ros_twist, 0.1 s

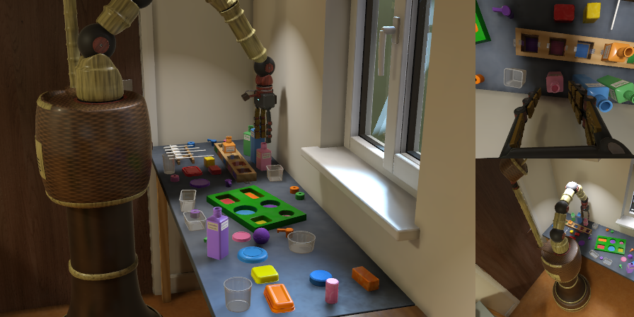R 674 58 918, 1 0 -100, -5 100 0, 63. Camera -247 -2188 1633, 32 89 -32, 94 -34 0

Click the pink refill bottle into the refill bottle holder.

twist: {linear: {x: -0.004, y: 0.002, z: -0.106}, angular: {x: 0.00, y: 0.00, z: 0.00}}
gripper: {position: 0.063}
